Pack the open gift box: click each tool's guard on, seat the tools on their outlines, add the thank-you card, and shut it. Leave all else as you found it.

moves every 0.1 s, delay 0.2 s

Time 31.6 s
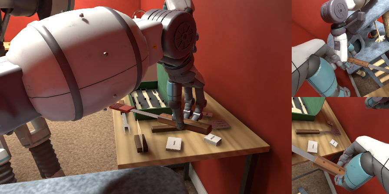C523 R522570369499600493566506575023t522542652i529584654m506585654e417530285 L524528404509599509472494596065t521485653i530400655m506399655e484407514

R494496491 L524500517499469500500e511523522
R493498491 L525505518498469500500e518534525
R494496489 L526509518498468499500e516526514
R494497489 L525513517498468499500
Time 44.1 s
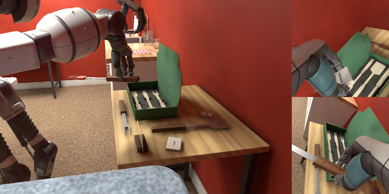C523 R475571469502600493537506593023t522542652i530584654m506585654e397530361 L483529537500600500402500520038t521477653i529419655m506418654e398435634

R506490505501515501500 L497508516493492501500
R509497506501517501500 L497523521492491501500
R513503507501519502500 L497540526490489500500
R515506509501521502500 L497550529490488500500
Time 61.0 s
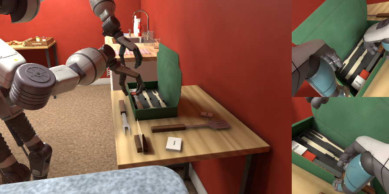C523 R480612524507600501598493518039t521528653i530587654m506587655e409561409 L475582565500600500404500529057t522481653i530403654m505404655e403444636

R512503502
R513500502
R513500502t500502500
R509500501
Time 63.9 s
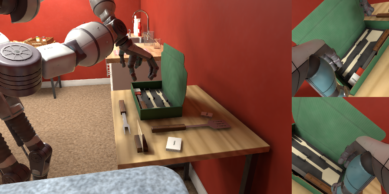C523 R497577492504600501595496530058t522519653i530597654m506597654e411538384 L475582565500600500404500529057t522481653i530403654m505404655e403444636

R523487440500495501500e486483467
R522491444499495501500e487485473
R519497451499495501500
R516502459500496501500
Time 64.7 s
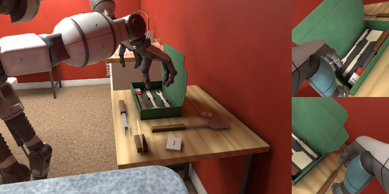C523 R511575453500600500591500542058t522519653i530597654m506597654e402530366 L475582565500600500404500529057t522481653i530403654m505404655e403445636

hold
hold
hold
hold
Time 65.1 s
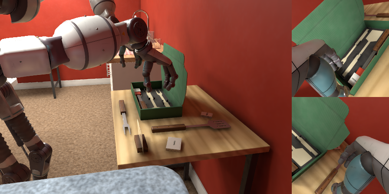C523 R511576452500600500591500542058t522519653i530597654m506597654e402530366 L475582565500600500404500529057t522481653i530403654m505404655e403444636

hold
L501500501
L501499504
L501498507501499499500e494503505
L502497509e490505509
R500500500 L503497511501498499500e489505510
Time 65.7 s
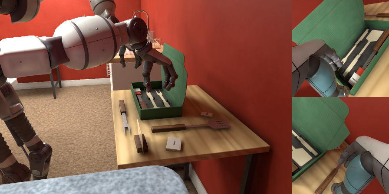C523 R511576452500600500591500542058t522519653i530597654m506597654e402530366 L475582566500600500404500529057t522481653i530403654m505404655e402445637

L503496514502498498500e488506510
L503496516502498498500e486506511
L503497518502498499500e484508513
L503498519502498499500e483510514
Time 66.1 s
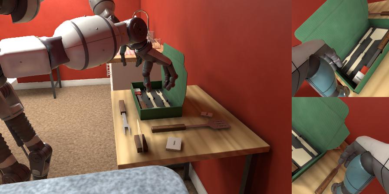C523 R511576452500600500591500542058t522519653i530597654m506597654e402530366 L476581571502600503403502526057t522481653i530403654m505404655e396447641

L502498520503498499500e482514515
L501498520503498499500e480514516
L500500520503498500500e480517516
L499501519e479520516
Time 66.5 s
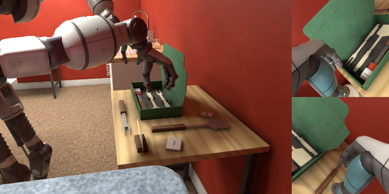C523 R511576452500600500591500542058t522519653i530597654m506597654e402530366 L478580579504600506403502523057t522481653i530403654m505404655e389452648

L498502518502499500500e478521516
L498503515502500501500e480525515
L496507513502500502500e482529514
L497507509501501502500e484531512
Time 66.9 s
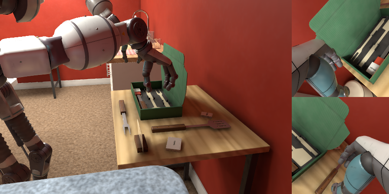C523 R511576452500600500591500542058t522519653i530597654m506597654e402530366 L477580587504600508402502522057t522481653i530403654m505404655e381461654

L496508505501502503500e485534511
L495511500500503504500e488537509
L495512496500504504500e489538508
L497511491499506503500e492539506
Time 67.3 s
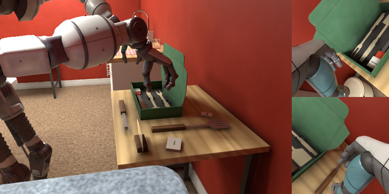C523 R511576452500600500591500542058t522519653i530597654m506597654e402530366 L475584590500599510403497524057t522481653i530403654m505404655e374475659

L497512485498508504500
L496513480498509504500e498543501
L497512475497510504500e501541498
L499509471497511503500e507539495
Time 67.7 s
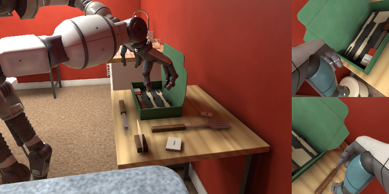C523 R511576452500600500591500542058t522519653i530597654m506597654e401530366 L474589585495600508406493533057t522481653i530403654m505404655e372492661

L501506466497513503500e509539494
L500505461496515503500e512540491
L498507458495516503500e514541489
L501501457496516502500e517534488
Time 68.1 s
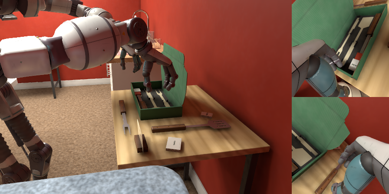C523 R512575452500600500591500542058t522519653i530597654m506597654e402530366 L473592572492600506414490549057t522481653i530403654m505404655e375508658

L501499455496517501500e520533485
L501496454495518500500e522531483
L500494454495518500500e523527483
L499493454495519499500e525524481
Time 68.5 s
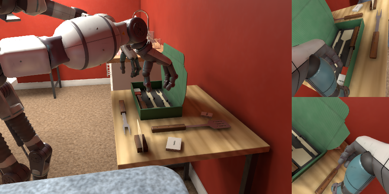C523 R511576452500600500591500542058t522519653i530597654m506597654e402530366 L473592554491600502428492569057t522481653i530403654m505404655e383522652

L500489455496519498500e525520481
L499488456496518498500e525518480
L498488458496517498500e525516480
R500501500 L497488460496517498500e524513481
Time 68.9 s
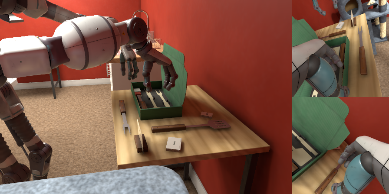C523 R511576452500600500591500542058t522519653i530597654m506597654e402530366 L473589535493600499449497586057t522481653i530403654m505404655e393531644

L498486463496516497500e523510481
L497486465496515497500e522508482
L496487468497514497500e520507483
L496488472497513497500e518506484
